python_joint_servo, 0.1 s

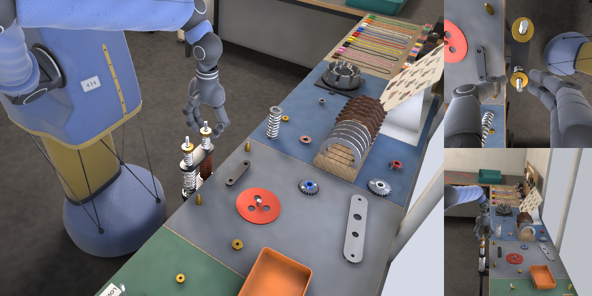R joints 136 22 -115 113 -67 37 1, 642 -22 139, -1 0 -100, -100 3 0, 41, tips 0 -32 177, 15 31 178, -15 31 178. Torso joints 459. Base. Camera 1088 -664 782, -38 63 -68, 84 54 3
arm.servo_j([2.382, 0.375, -2.005, 1.978, -1.177, 0.644, 0.018])
arm.gripper.move(0.041)
arm.move_thumb(0.000, -0.032, 0.177)
arm.move_index(0.015, 0.031, 0.178)
arm.move_middle(-0.015, 0.031, 0.178)
torso.move(0.459)
base.move(0.000, 0.000, 0.000)

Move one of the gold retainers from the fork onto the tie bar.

arm.servo_j([2.372, 0.379, -2.005, 1.986, -1.172, 0.630, 0.024])
arm.move_thumb(0.000, -0.033, 0.177)
